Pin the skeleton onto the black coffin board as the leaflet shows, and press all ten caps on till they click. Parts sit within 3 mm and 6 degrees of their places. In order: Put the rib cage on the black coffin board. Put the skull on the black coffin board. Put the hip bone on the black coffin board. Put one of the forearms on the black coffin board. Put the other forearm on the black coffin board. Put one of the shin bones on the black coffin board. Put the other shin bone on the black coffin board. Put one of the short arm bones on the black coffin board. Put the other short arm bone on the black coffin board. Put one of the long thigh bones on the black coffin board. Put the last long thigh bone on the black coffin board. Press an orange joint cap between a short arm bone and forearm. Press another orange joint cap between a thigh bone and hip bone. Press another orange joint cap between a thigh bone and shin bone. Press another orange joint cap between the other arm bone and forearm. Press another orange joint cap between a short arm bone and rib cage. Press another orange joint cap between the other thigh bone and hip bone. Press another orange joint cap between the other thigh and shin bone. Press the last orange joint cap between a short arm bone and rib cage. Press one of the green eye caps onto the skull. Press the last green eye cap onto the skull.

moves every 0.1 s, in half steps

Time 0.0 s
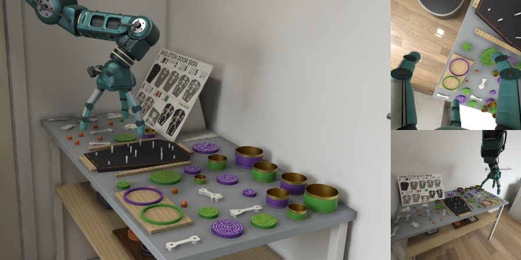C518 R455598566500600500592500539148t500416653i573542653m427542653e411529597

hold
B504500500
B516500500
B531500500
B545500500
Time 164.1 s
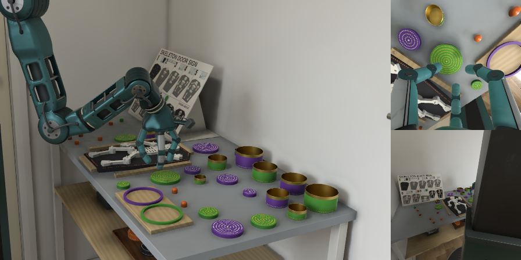C518 R480632590500600500426500433048t500461653i525514653m475514653e411608589

R530500455500496500500t500512500i489494500m510494500
R528498455t500513500i495497500m505497500
R528498457498498498500t500513500i496497500m504497500
R528500457498498498500i498499499m501499499
R528504457t500504498i491495496m509495496
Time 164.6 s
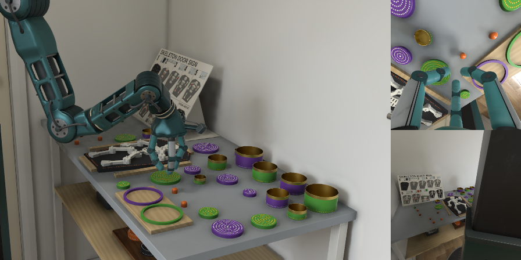C518 R488632578500600500428500431023t500478653i517510653m483510652e419605584

R525516462500498500500t500502500i499499500m501499500
R519528470t500504499i497498499m503498499
R512530481t500510497i492495496m508495496
R507524489t500501500i502501501m498501501
R502516498t500499501
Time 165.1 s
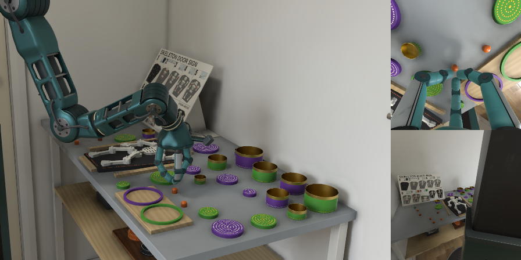C518 R492638572500600500428500430007t500485650i509505649m491505649e421604581

R500510500
hold
R500502500
hold
hold
R502512502
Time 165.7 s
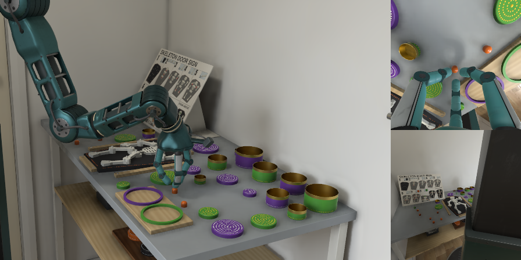C518 R492639572500600500428500430019t500481652i515509652m485509652e421604581

R502524504
R502526504
R500522502
R500514500
R500510500t500503500i498499500m502499500
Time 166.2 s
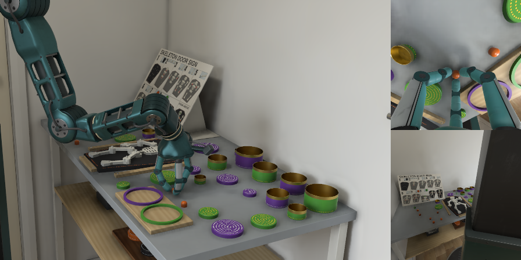C518 R492645573500600500428500430019t500481652i515509653m485509652e420605582

Rt500505500i496497500m504498500
hold
Rt500505500i495497500m504498500
Rt500503499i495497498m504497498
Rt500510495i487492492m513492492
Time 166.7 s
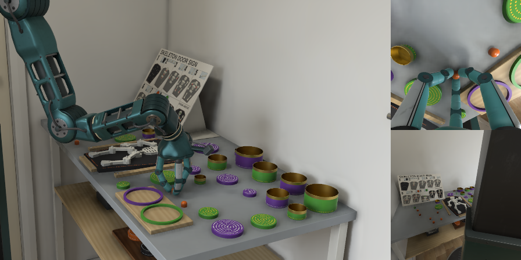C518 R492645573500600500428500430012t500486653i512507653m487507653e420605582

Rt500517490i479488485m522487485
R500502500t500519489i477487483m523487483
R500500500i478487484m523487484
R500490500t500517490
R498476502i479488485
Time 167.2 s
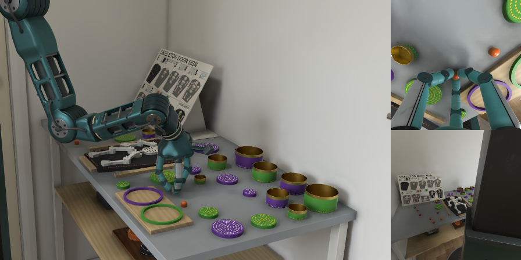C518 R492644573500600500428500430009t500487652i511506652m488507652e420605582

R497454514
R493442533
R487454559
R481478582
R478494594
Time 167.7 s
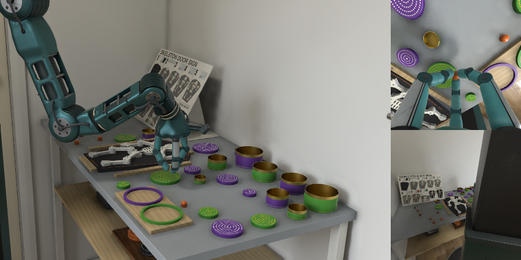C518 R489634587500600499428500430009t500487652i511506651m488507652e419605586

R477498600
R477500602
R475500603
R477500602
R477500600
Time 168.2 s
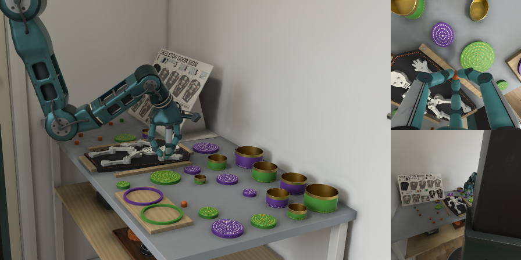C518 R483634613500600499428500430009t500487652i511506651m488507652e413608594

R480500588
R484500572
R490500545
R494502523
R499504506
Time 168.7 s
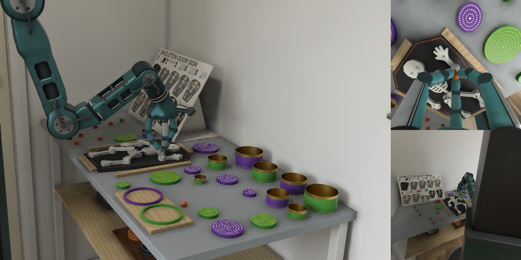C518 R480634627500600499428500430009t500487652i511506651m488507652e411608598

R500506502
R500504500
R500502500
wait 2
R500502500
R500504500
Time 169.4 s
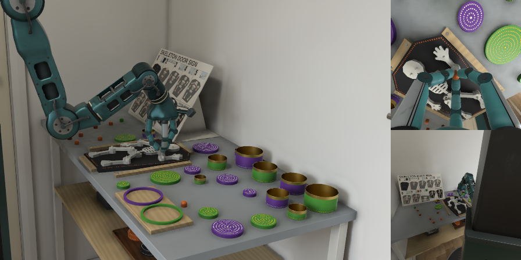C518 R480635627500600500428500430009t500487652i511506651m488507652e411608598

R500506500
R500510500
R500512500
R500512500
R500512500
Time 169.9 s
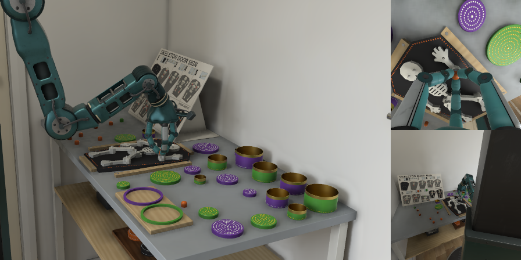C518 R480637627500600500428500430009t500487652i511506651m488507652e410608598

R500512500
R500512500t500518490i479488486m522486485
R500516500m522486485
R500520500m522486485
R500524500m521486485
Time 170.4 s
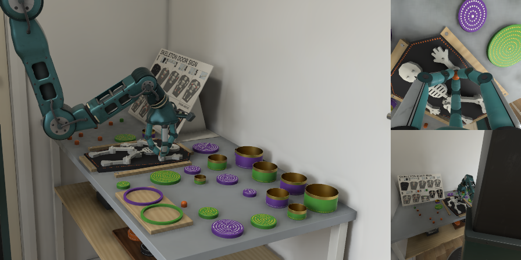C518 R480638627501600500428501430009t500487652i511506651m488507651e409608598

Rt500517490i478487485
hold
hold
hold
R500510500t500509496i489493494m512493494
R500498500t500500501i499500500m501500500
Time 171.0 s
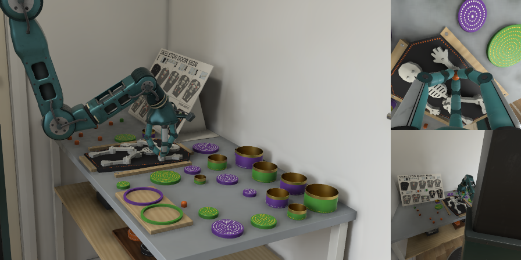C518 R480638627501600500428501430009t500487651i511506651m488507651e409608598

R500488500t500499500i501500500m499500500
R500480500t500499499i501501499m499501499
R496474504500498500500t500499499
R487474509500494500500i502501500m499500500
R472484525500488500500t500498501i503502501m499501501
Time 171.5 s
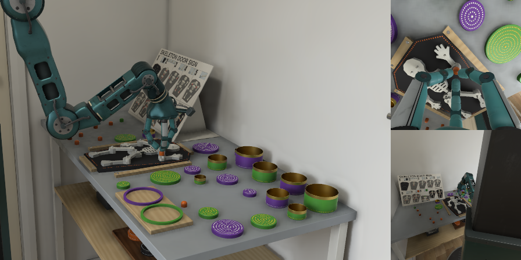C518 R479633628500600500430500429013t500485651i512507651m487508651e411608599

R455494540500482500500t500498501m498501502
R435500558500474500500t500498501i502501501
R422500567500470500500t500498500
R416500574500468502500i501501501
R414500574500468502500t500499500
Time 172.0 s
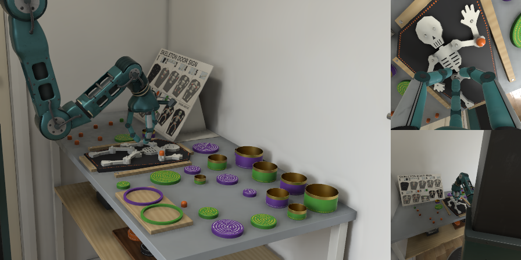C518 R462633642501600499448500415019t500482652i515509652m485509653e403609600

R416502574502466502500
R416502574502466502500
R416500574502466500500
R416500574500468500500
R416500574500468502500
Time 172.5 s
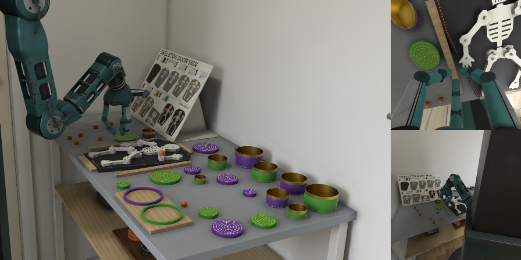C518 R440633661501600499476500403019t500482652i516509653m484509653e398610602

R418502574502468502500
R430512565502472502500
R442522551500478502500
R463524531500486502500
R481522516502492502500
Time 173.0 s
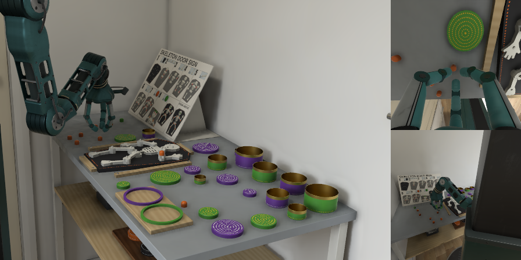C518 R423636676501600499498499400019t500482652i516509653m484509653e397609606

R495516507
R500510502
R500506500
hold
hold
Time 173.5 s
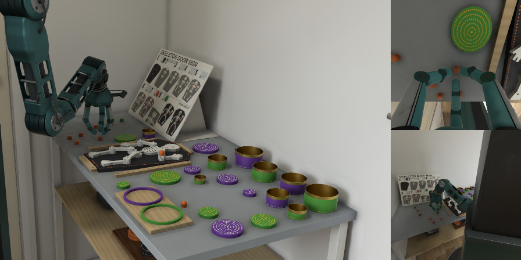C518 R422639677500600500499500400019t500482652i516509653m484509653e396609605

hold
R502512498
R502522498
R502526498
R502522500
R500516500
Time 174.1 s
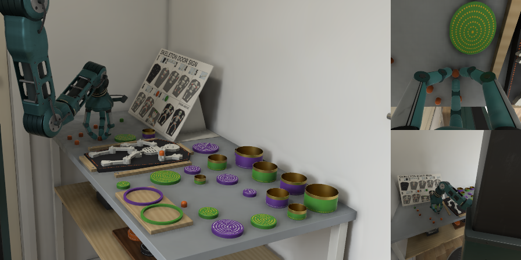C518 R422644677500600500499500400019t500482652i516509653m484509653e396610603

R500510500t500503500i497498500m503498500
Rt500505500i495497500m505497500
hold
Rt500505500i495497500m505497500
Rt500504498i494497497m506497497
Rt500511494i485491491m515491491
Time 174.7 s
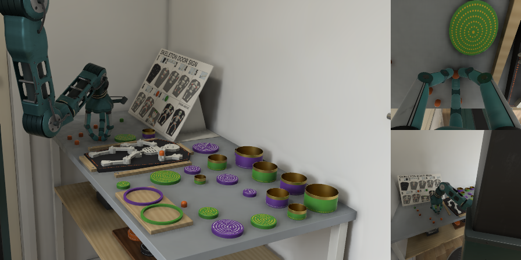C518 R422645677500600500499500400012t500485653i513507654m487507654e396610603

Rt500517489i477487483m523487483
Rt500518489i476486483m524486483
Ri477487483m523487483
R500490498
R502476496t500517491
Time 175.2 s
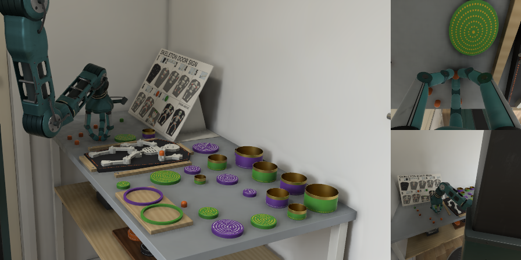C518 R422644676500600500499500400009t500487651i511507652m489506652e396610603

R511454487
R524442474500502500500
R544454452
R560478432498504500500
R569494419498506500500
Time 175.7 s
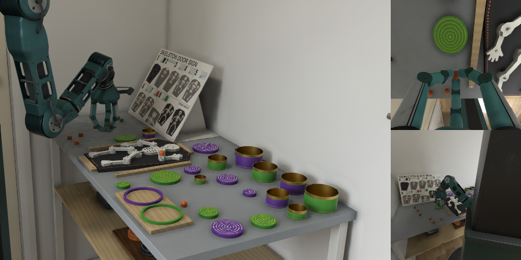C518 R431634667500600500497500400009t500487652i511507652m489506652e398610602

R573498415500506500500
R574500413500506500500
R573500415498506498500
R564500426498506498500
R553500441
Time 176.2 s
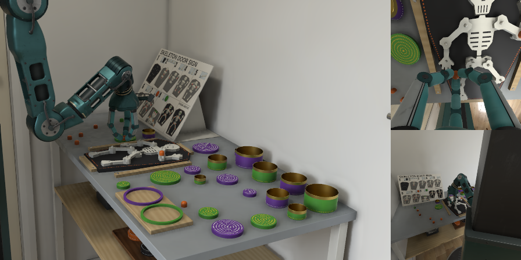C518 R449634646500600501492501400009t500487652i511507652m489506652e399610598

R535500463498502500500
R516502480
R505504493
R502506498
R500504500
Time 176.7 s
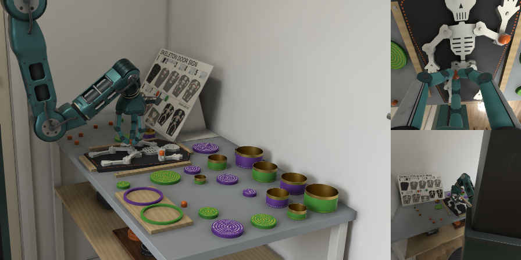C518 R454634640500600500491500400009t500487652i511507652m489506652e401610598

hold
R500502500
hold
hold
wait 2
R498504500
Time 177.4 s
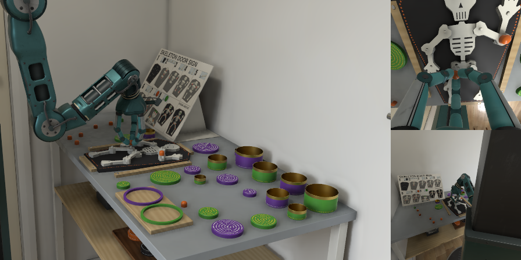C518 R454635640500600500491500400009t500487652i511507652m489506652e401610597

R498506500
R500510500
R500512500
R500512500
R500512500
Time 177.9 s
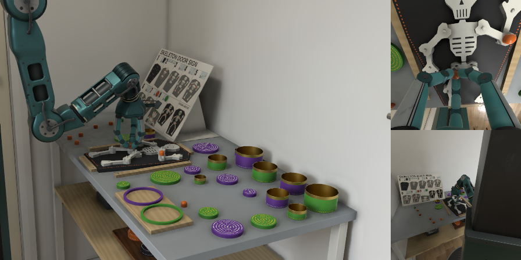C518 R454637640500600500491500400009t500487652i511507652m489506652e400610597

R500512500
R500512500
R500516500
R500520498
R500524498
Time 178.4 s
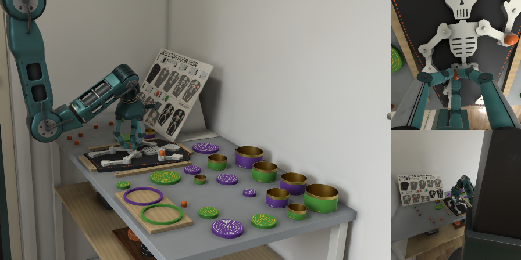C518 R454638640501600500491501400009t500487652i511506651m489506651e399610597

hold
hold
hold
R500510500t500510495i487493493m513493493
R500498500t500501500i499499500m502499500
R500488500t500499500i501500500m499500500
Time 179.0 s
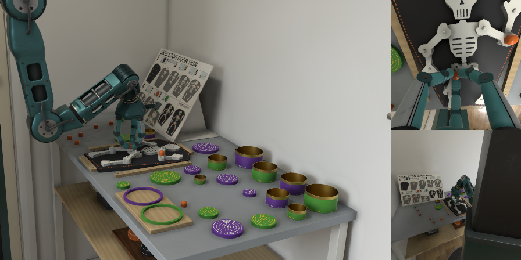C518 R454638640501600500491500400011t500486652i512507651m488507651e399610597

R500480500500498500500t500498500m499500500
R494474501i500500499m500500499
R486474505500494500500
R465484517500484500500t500498500i502501500m498501500
R442494529500472500500i503502501m497502501
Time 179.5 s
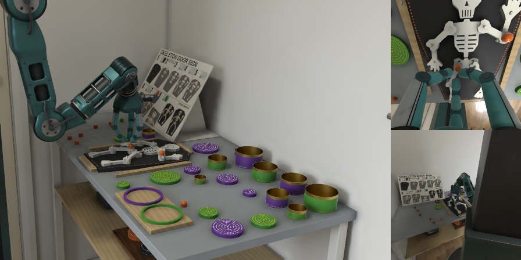C518 R451633642501600500496500400013t500484652i513507651m487507651e400610598

R419500539500464500500
R406500547500458500500i502501501
R398500551500454502500t500499501
R396500552500452502500
R396500552500452502500
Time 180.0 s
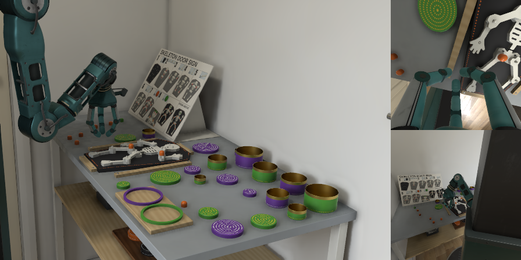C518 R427633654501600500534499406019t500482653i515509652m485509652e394610596

R400504551500454502500
R412512546500460502500
R429522537502466502500
R454524522502478502500
R477522510500490502500
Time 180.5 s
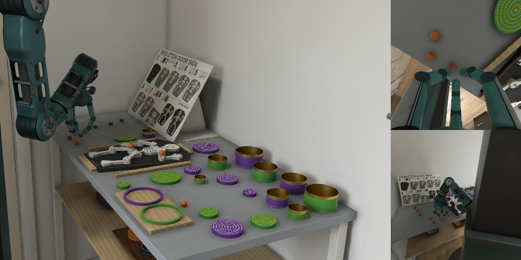C518 R406636664501600500563499422019t500482653i515509652m485509652e393610597

R492516505500496502500
R498510502
R500506502
hold
hold
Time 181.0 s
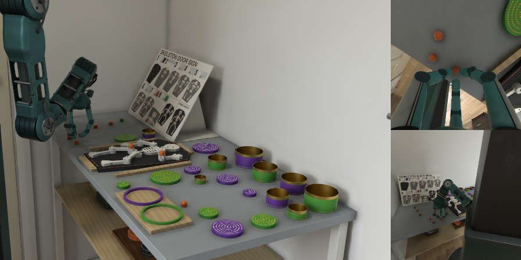C518 R405639664501600500564500423019t500482653i515509652m485509652e392610597

hold
R500512500
R498524500
R498526500
R500522500
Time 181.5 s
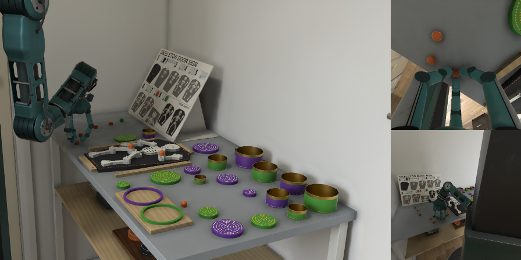C518 R405643664500600500564500423019t500482653i515509652m485509652e392611595

R500516500
R500510500t500504500i498499501m501499501
R500504500t500506500i497498501m503498501
Ri496498500m504498500
Rt500506500i495497500m505497500
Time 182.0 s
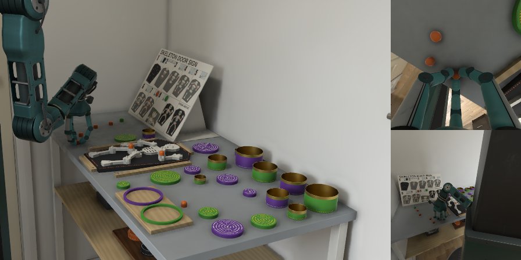C518 R405645665500600500564500423013t500486653i514508653m486508653e391611594

Rt500504498i495497497m505497497
Rt500511494i486492492m514492492
Rt500517490i478487485m522487485
Rt500519489i476486483m524486483
R500500500
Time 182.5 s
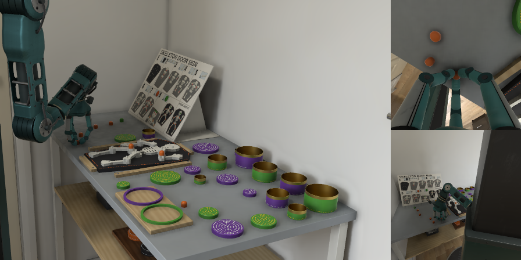C518 R405645664500600500564500423009t500488652i512507652m488507652e391611594

R500490500
R504476498500502500500
R513452491500508500500
R526436482500516500500
R545448466500528500500
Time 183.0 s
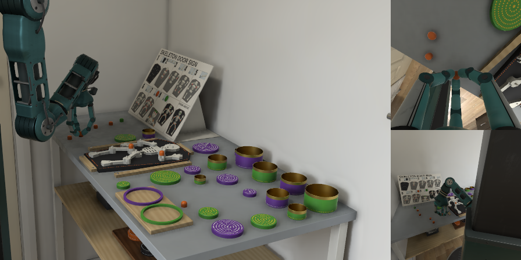C518 R409635662501600500557500418009t500489652i512507652m488507652e392610596

R562470452500536500500
R573488443500544500500
R581496440500546500500
R581502440498548500500
R579502441498546498500
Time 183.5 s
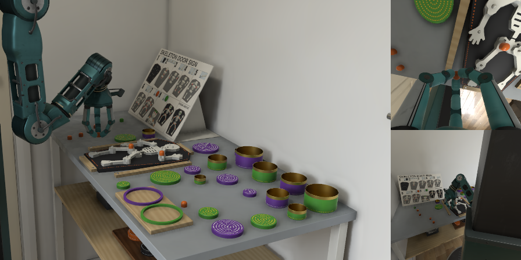C518 R428632647499600501521501402009t500489652i512507652m488507652e391611593

R570504448498542498500
R556506457498534498500
R536508473498522498500
R519510486500510498500
R508510495
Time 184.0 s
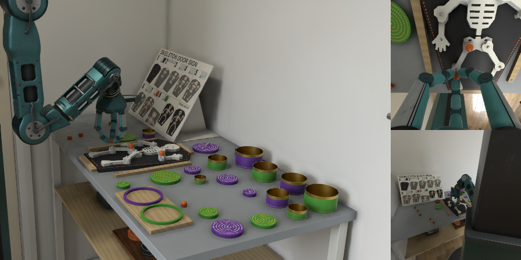C518 R439634639500600500499500400009t500489652i512507652m488507652e391611592

R502508500
hold
R500502500
R500502500
hold
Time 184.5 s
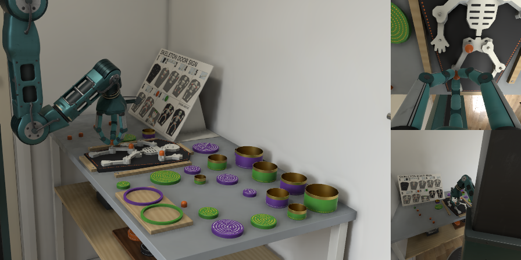C518 R439635639501600500500500400009t500489652i512507652m488507652e390611592

hold
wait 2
R500504502
R500506502
R500510502
R500512500
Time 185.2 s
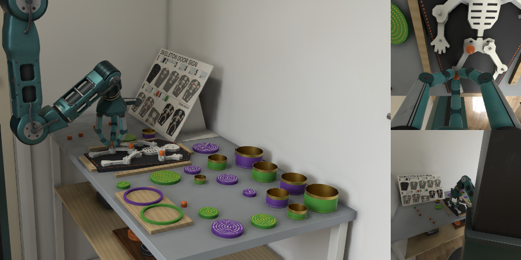C518 R439636640501600500500500400009t500489652i512507652m488507652e389611592

R500512500
R500512498
R500512500
R500512500
R500516498
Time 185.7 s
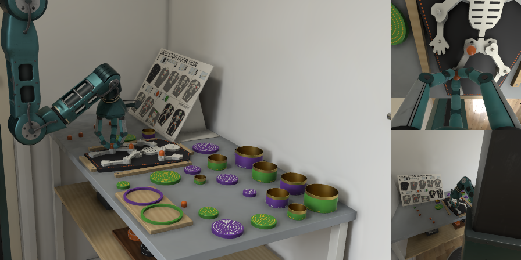C518 R439638640501600501500501400009t500489652i512507652m488507652e388610591

R500522498
R500524500
hold
hold
hold
R500510500t500510495i487492493m513492493
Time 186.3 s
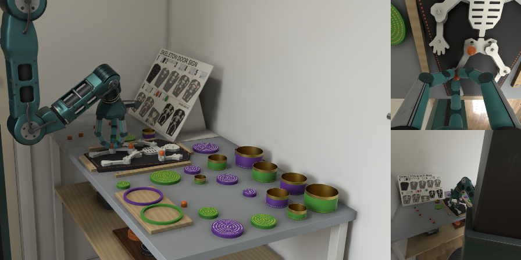C518 R439638640502600501500501400009t500489652i512507651m488507651e388610591

R500498500t500501500i498499500m502499500
R500488500t500499500i501500500m499500500
R500480500t500499500
R496474502500498500500t500498499i501501499m499500499
R487474509500496500500t500496500
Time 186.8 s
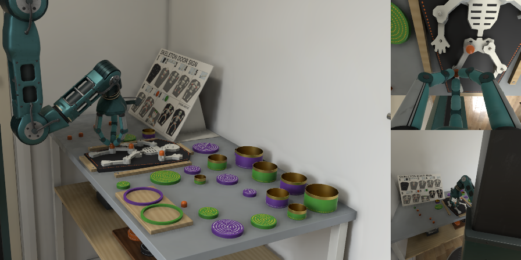C518 R439635640501600500500500400012t500487652i513507651m487508651e390611592

R468484527500492500500t500496500
R450494545500488500500t500497501i502501501m498501501
R431500560500484500500t500498500
R416500572500482502500
R411500578500480502500t500499500
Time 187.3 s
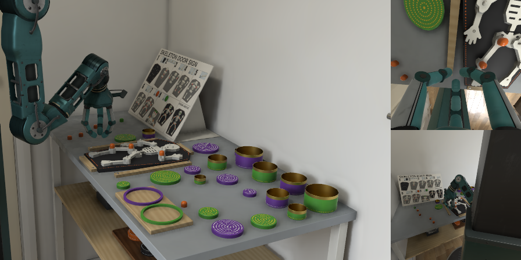C518 R424633652501600500512499401018t500482652i515509652m485509652e390611592

R409500579500480500500
R409500579502480500500
R411502576502480502500
R422512567502482502500
R437522556502486502500
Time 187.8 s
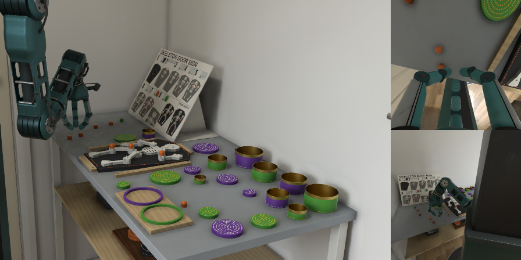C518 R402634671501600499529499404019t500482652i515509652m485509652e392610600

R461524536502490502500
R482522518
R495516507
R498510500
R500506500
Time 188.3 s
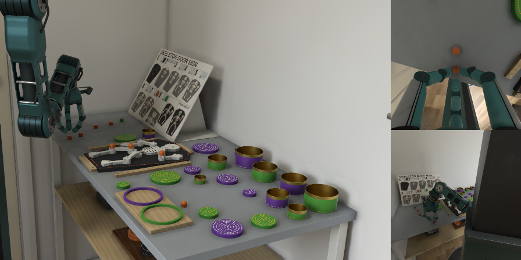C518 R396639676501600500533500406019t500482652i515509652m485509652e392610601

hold
hold
hold
R500512498
R500522498
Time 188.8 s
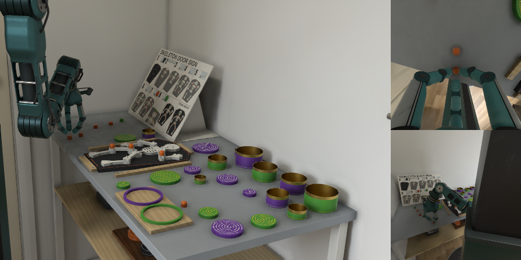C518 R396640676501600500533500406019t500482652i515509652m485509652e392610601

R500526498
R500522500
R500516500
R500510502t500503500i498499500m502499500
Rt500505500i496498500m504498500
